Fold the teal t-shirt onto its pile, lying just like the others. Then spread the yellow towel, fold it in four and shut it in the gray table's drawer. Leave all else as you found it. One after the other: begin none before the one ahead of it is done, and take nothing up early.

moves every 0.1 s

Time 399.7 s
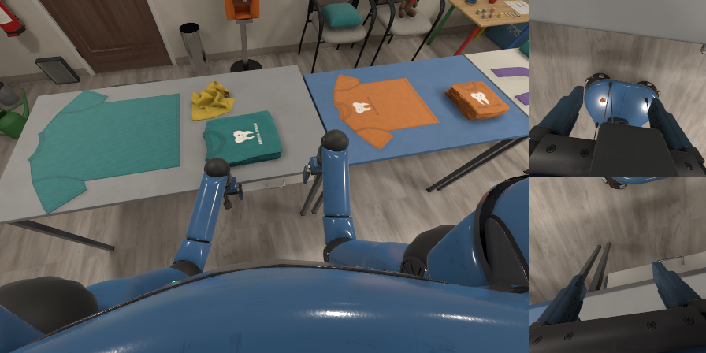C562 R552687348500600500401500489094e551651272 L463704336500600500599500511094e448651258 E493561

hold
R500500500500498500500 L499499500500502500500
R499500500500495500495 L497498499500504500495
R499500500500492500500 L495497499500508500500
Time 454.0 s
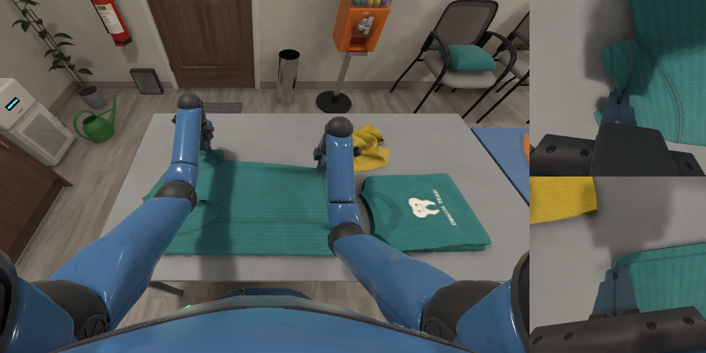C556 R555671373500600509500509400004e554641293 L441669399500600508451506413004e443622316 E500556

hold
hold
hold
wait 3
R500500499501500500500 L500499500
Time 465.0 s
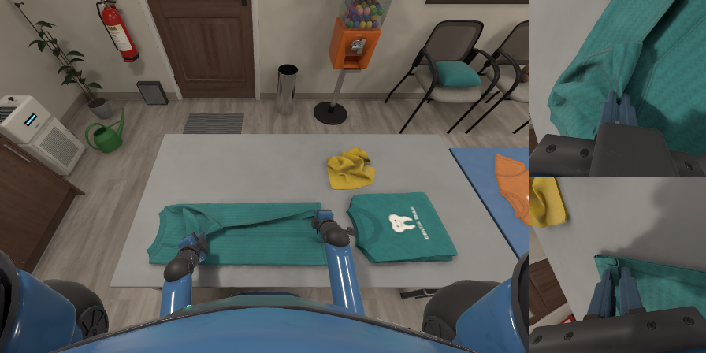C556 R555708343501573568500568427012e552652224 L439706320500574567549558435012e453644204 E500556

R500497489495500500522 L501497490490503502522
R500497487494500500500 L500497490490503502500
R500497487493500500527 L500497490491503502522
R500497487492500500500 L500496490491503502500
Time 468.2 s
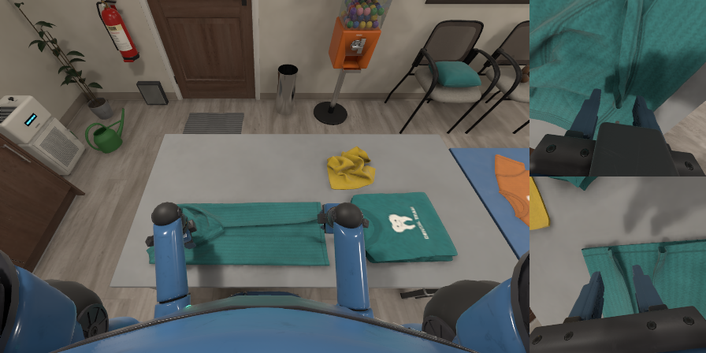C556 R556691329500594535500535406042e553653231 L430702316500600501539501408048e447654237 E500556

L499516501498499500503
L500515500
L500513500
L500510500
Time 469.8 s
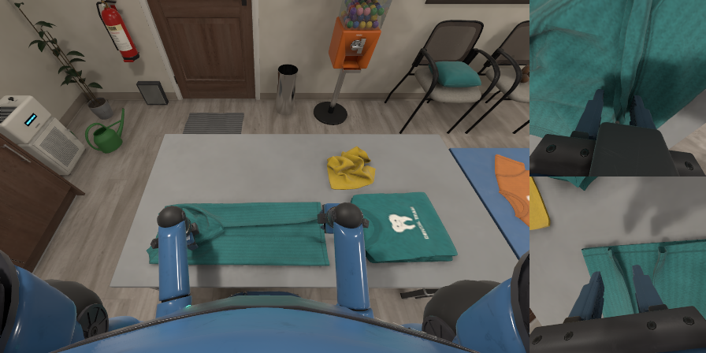C556 R556691329500594535500535406042e553653231 L430711316499600500539500408040e447654237 E500556

L500500500500500500490
hold
hold
hold
L500499500500500500490
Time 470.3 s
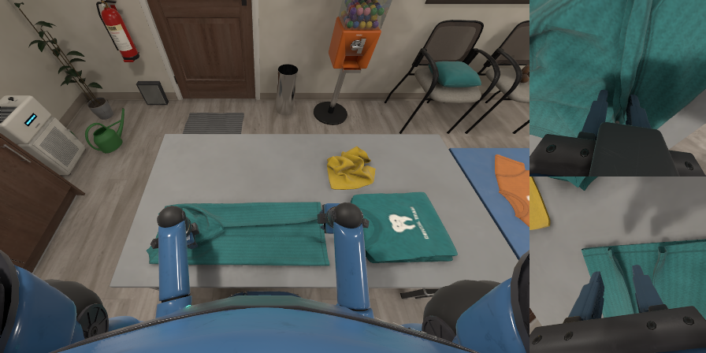C556 R556691329500594535500535406042e553653231 L430711316499600500539500408030e447654237 E500556

hold
L500500500
hold
L500500499500500500490
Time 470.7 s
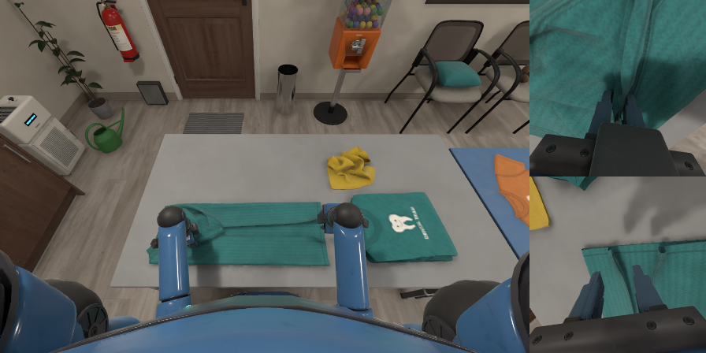C556 R556691329500594535500535406042e553653231 L430711316499600500539500408013e447654237 E500556

hold
hold
hold
L500500500500500500495
L500500500500500500495
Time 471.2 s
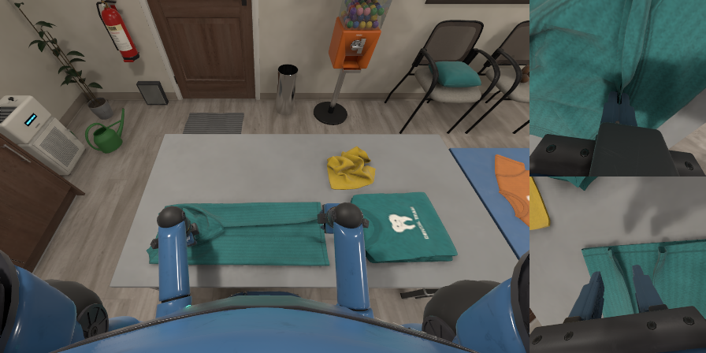C556 R556691329500594535500535406042e553653231 L430711315499600500539500408003e447654237 E500556

hold
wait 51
L500498500501499500500
L500497499502499500500
L501495498503500500500
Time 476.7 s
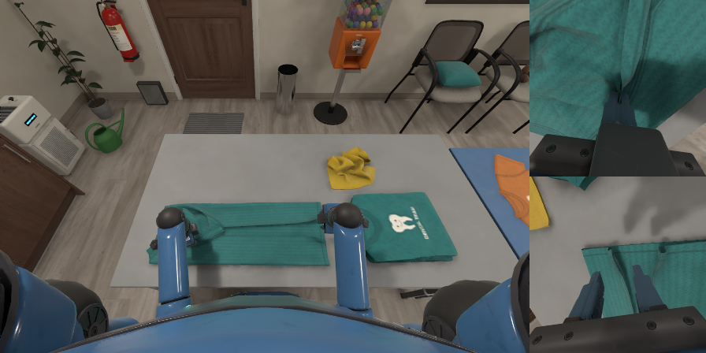C556 R556691329500594535500535406042e553653231 L430710315499600502539502408003e448654236 E500556

L501493497504500500500
L501493496504499500500
L501492496505499499500
L502494495505499499500
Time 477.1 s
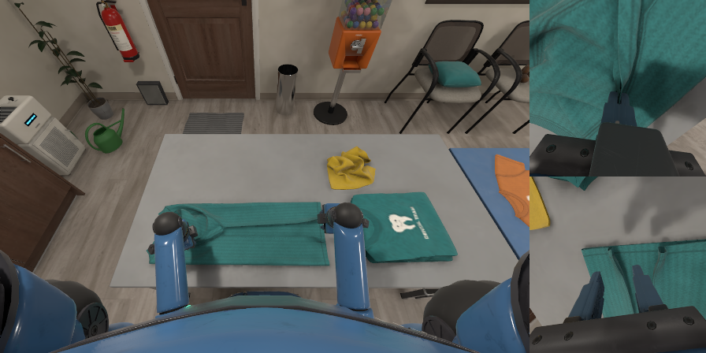C556 R556691329500594535500535406042e553653231 L430706314500600509540508409003e449653231 E500556

L502496494505499500500
L502498492504498500500
L503499492504498500500
L503500492504498500500
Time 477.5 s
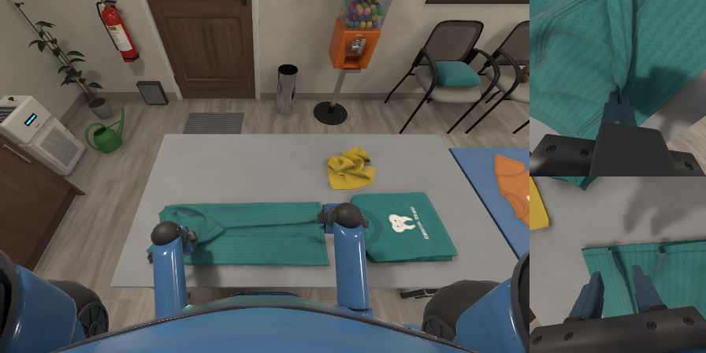C556 R556691329500594535500535406042e553653231 L431706310500599516543514411003e451652224 E500556

L503500492505498500500
L503500492505498500500
L503500492504498500500
L503500492504499499500
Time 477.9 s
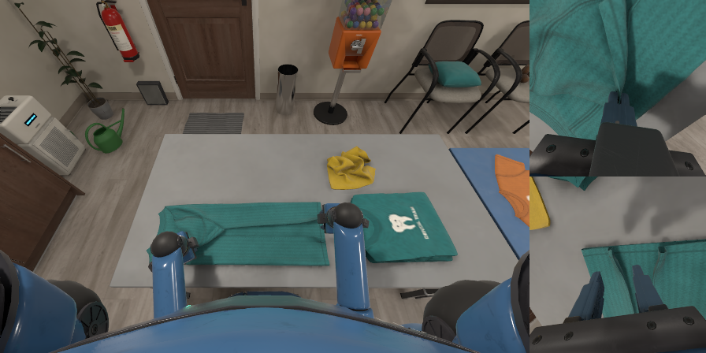C556 R556691329500594535500535406042e553653231 L433706307500597522546520413003e453649217 E500556

L502500493503499499500
L502500495502499500500
L502500497502499500500
hold
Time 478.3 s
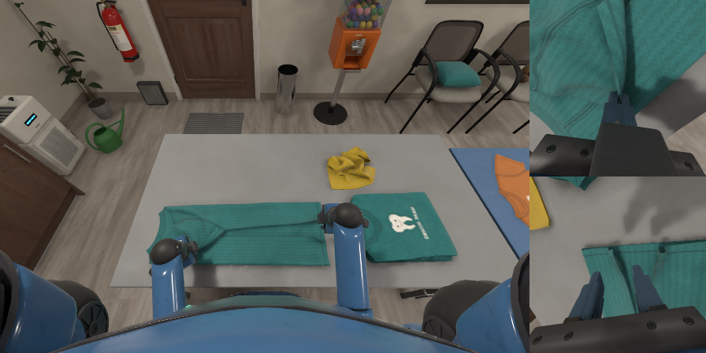C556 R556691329500594535500535406042e553653231 L434706305500597526547523415003e454648213 E500556

L500500499
hold
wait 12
L499501502
L498503504500500500505
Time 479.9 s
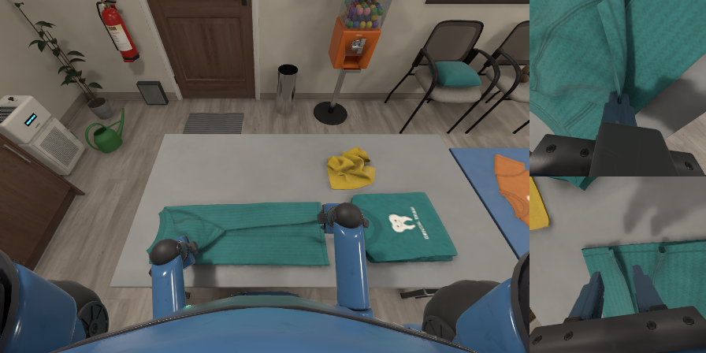C556 R556691329500594535500535406042e553653231 L433706305500597526547523415003e455648213 E500556

L498506505
L498505505499499500534
L500498500496497500500
L504491495494495499523
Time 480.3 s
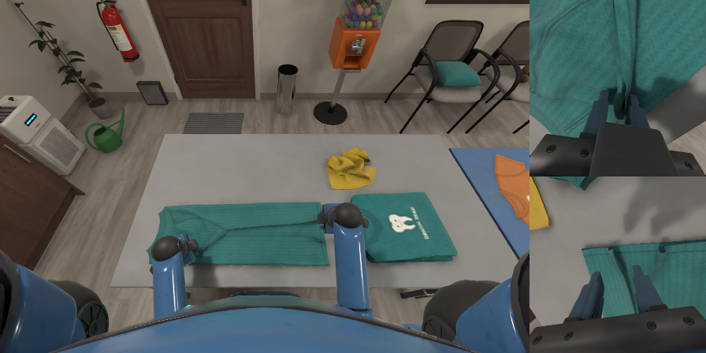C556 R556691329500594535500535406042e553653231 L433707306500597523549520415035e453649215 E500556

L506488495494493498500
L507488497495492499500
L508488498496490499500
L509488499496489498500
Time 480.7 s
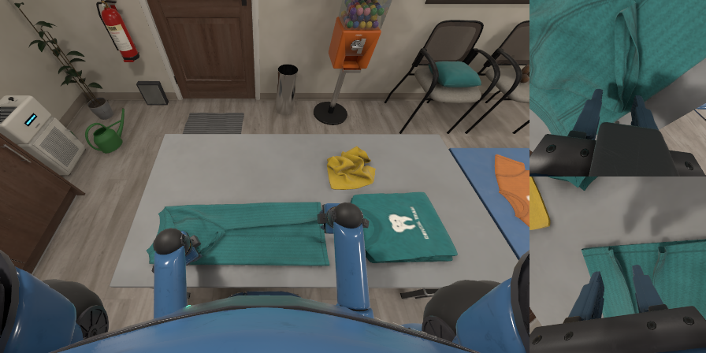C556 R556691329500594535500535406042e553653231 L436702305499599516560513421043e451650217 E500556

L509488500496490498500
L509488501497490499503
L509489500497489499500
L509489500497490498500
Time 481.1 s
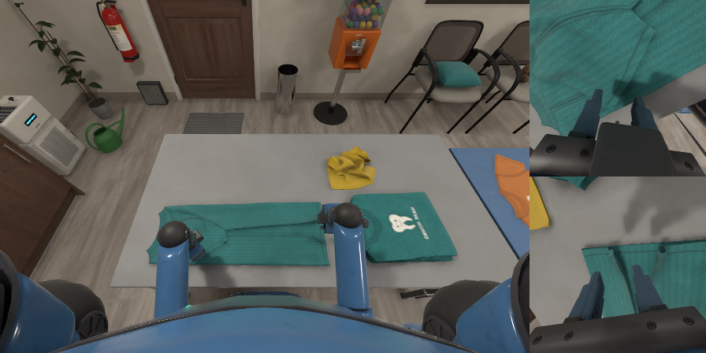C556 R556691329500594535500535406042e553653231 L440697304499599510572508431043e448651220 E500556

L509489500497491499500
L508490500497491499500
L506493500498493499500
L504495500499496499500
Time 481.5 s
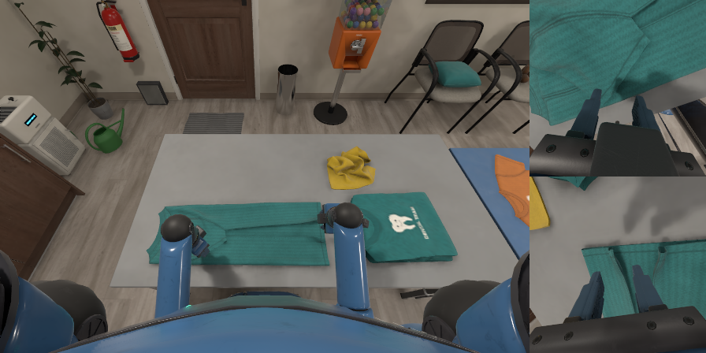C556 R556691329500594535500535406042e553653231 L443693304499600506581504441046e446651223 E500556

L502497500499498499500
hold
hold
hold
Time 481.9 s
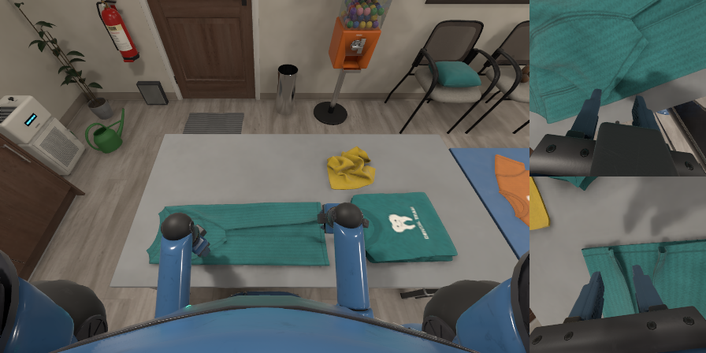C556 R556691329500594535500535406042e553653231 L444692305500600505582503443046e446652224 E500556

R496500502499497499500 L504500501500499500500
R492500505498494499503 L509500501
R488500508498491498500 L514500502499498500500
R485501511497488498500 L518501503499497500500
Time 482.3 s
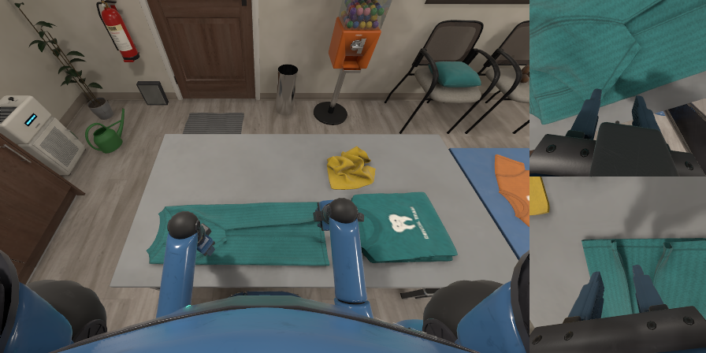C556 R551691332499595532511532406045e553654235 L449692305500600504583503445046e444652225 E500556

R482501512496486498500 L522501503500497500500
R480501514496484497500 L524501504500497500500
R480501514496484497500 L524500504499497500500
R480501514496484498500 L524500504499497499503
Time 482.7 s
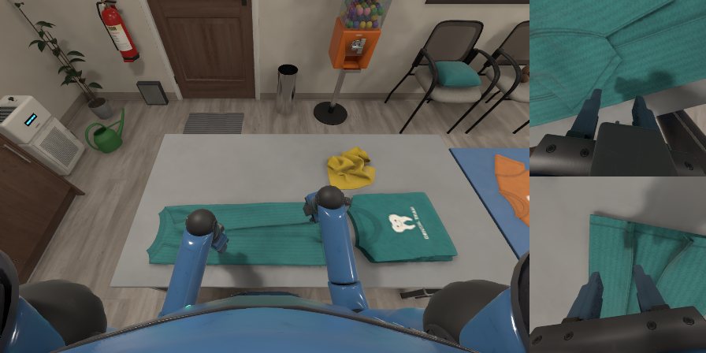C556 R543692338496597525535525409045e553654245 L459692307499600504586503449046e441653229 E500556

R480501514496484498500 L524500504499496499500
R480501514496484497503 L525500503499496499500
R480500514496484497500 L525500503499497499500
R480500513496484497504 L524501504499497500500
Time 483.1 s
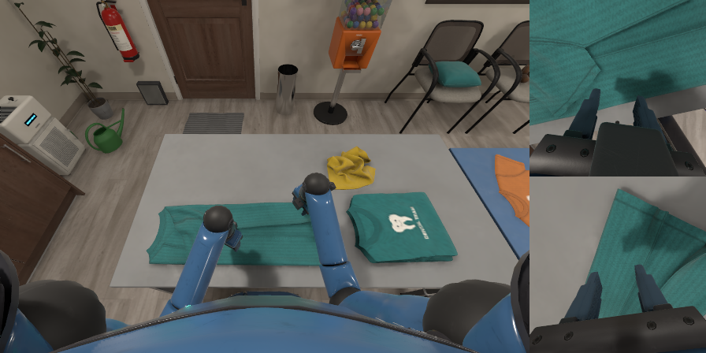C556 R534692344495598517557517420049e551654256 L470693308499600502589502454049e441654235 E500556

R480500513496484498500 L524501504500496500500
R481501514496484498500 L524500503500496499500
R481501514496484497500 L524500503499497499500
R481500514496484497500 L524500504499497500503
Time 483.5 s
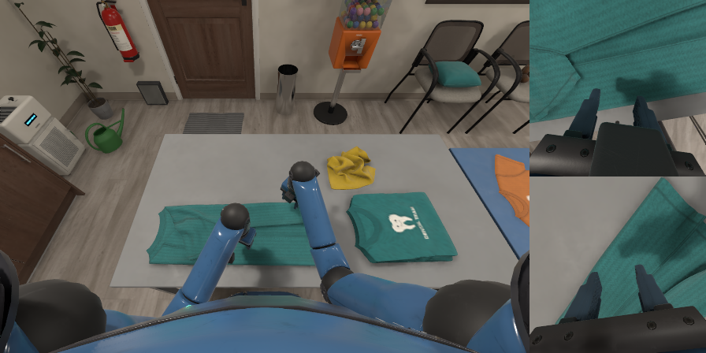C556 R525693351496599510576509436049e547651268 L481693310499600501591501459049e442654241 E500556

R480500514496484498503 L525500504499497500500
R481501513496484498500 L524500503499497499500
R483501512496485497500 L522500503499497499500
R485500511497487497500 L520500503500497499500
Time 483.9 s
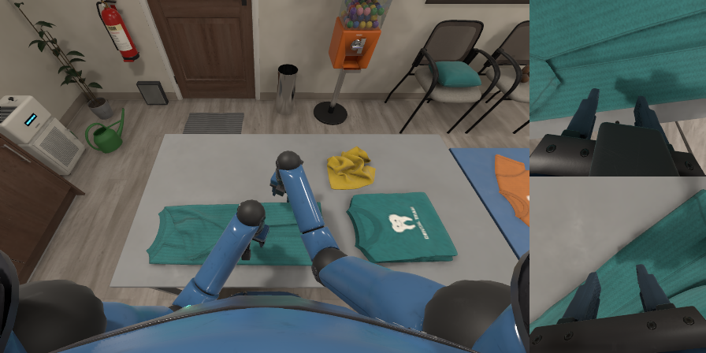C556 R517693356499600502589502455052e542647279 L492693311499600500593501463052e446654247 E500556

R488500509498490499500 L515500502500497500500
R491500506498493499500 L510500502
L505500501
R499499500500499500500 L502500500500500499500
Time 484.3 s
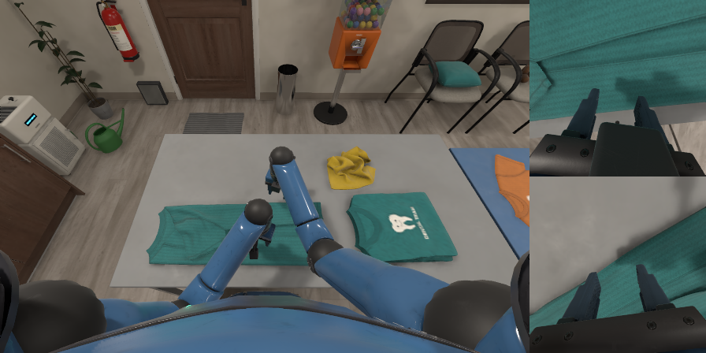C556 R514693359500600500593500463052e540645284 L495693312499600500594501465052e449654250 E500556

hold
hold
hold
B500496502
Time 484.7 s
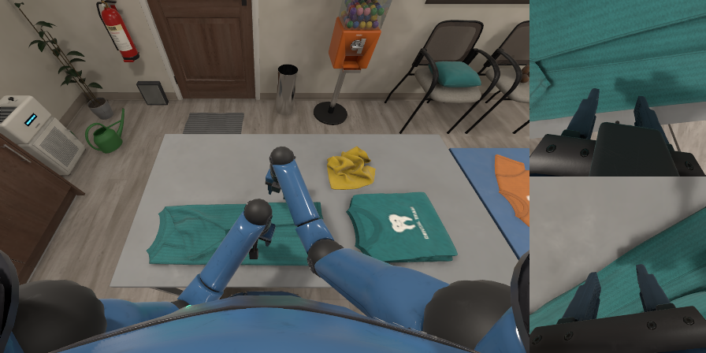C556 R514693359500600500593500464052e540645284 L496693312500600500594500465052e449654250 E500556

B498490506
B496482511
B495475515
B494468518
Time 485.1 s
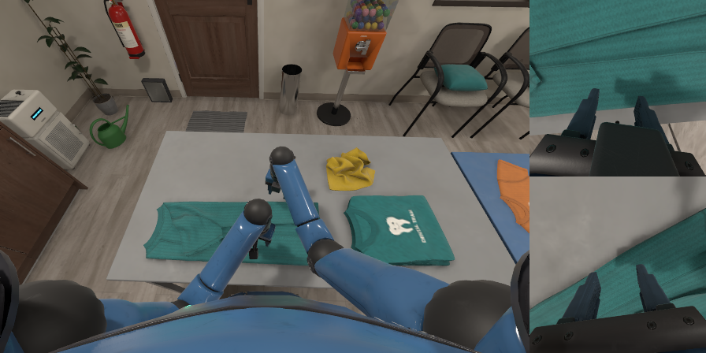C556 R514693359500600500593500464052e539645284 L496693312500600500594500465052e448654251 E500556

B492462521
B491458524
B491455527
R500500500 B491451530
